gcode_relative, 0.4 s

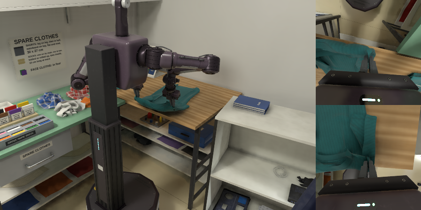R 368 -138 892, 32 5 -95, 17 -99 0, 4. L 320 146 892, 32 5 -95, -17 99 0, 4. Base. Camera -953 -1073 1661, 70 57 -43, 63 -77 2

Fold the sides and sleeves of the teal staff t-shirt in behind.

T1 G91 G1 X-24.8 Y-4.4 Z-27.8 A-0.4 B1.8 C0.2 S6.3
T2 G91 G1 X-24.9 Y-4.2 Z-27.9 A0.0 B1.9 C0.0 S0.0
